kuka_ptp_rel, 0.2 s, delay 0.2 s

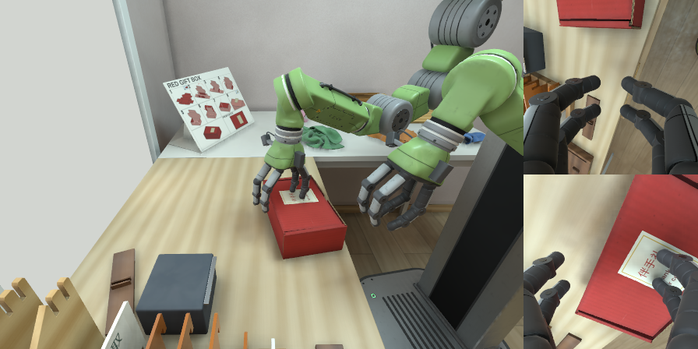R joints -16 13 49 53 54 -139 -136, 581 -46 877, 10 4 -99, -89 -44 -11, 100, tips 18 -58 147, 18 58 147, -18 58 147, -18 -58 146. L joints -14 -58 94 86 35 -121 55, 442 137 946, 42 1 -91, -91 -2 -42, 22, tips 18 19 147, 18 -19 147, -18 -19 147, -18 20 147. Torso joints 658. Base. Camera 718 470 1258, -15 -85 -51, -98 18 -1

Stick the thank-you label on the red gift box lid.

R: PTP_REL {A1 0.00, A2 0.23, A3 -0.08, A4 -0.19, A5 0.01, A6 0.00, A7 0.00}
R: GRIP(100.3)
L: PTP_REL {A1 0.01, A2 0.12, A3 0.04, A4 -0.17, A5 0.02, A6 -0.03, A7 0.01}
L: GRIP(21.6)
